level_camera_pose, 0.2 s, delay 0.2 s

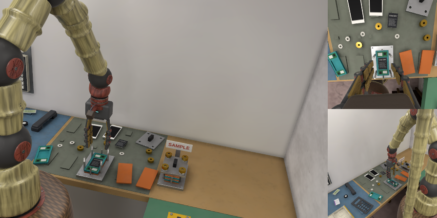R -164 774 1134, 0 100 0, 98 -1 -18, 57. Base. Camera 883, 6 47 88, 99 -12 0
R459694534500600500598499482057 B500500500

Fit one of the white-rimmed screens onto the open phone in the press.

R461679553500600499598500480065
